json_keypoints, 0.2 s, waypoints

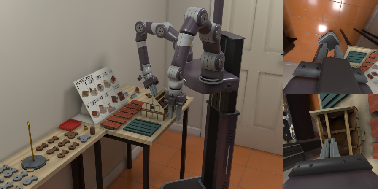R 212 -260 121, -11 68 -72, 56 -56 -62, 7. L 331 345 259, -3 -2 -100, 68 -73 -1, 28. Base. Camera 916 1660 948, -28 -88 -37, -95 30 0
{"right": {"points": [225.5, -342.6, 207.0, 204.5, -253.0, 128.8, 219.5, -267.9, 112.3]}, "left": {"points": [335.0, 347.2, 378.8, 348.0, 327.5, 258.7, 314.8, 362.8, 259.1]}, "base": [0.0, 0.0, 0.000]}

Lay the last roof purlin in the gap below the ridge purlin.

{"right": {"points": [229.5, -346.8, 199.5, 206.5, -255.4, 124.5, 217.0, -265.9, 111.1]}, "left": {"points": [334.5, 346.5, 379.1, 347.5, 326.9, 258.9, 314.6, 362.4, 259.3]}}
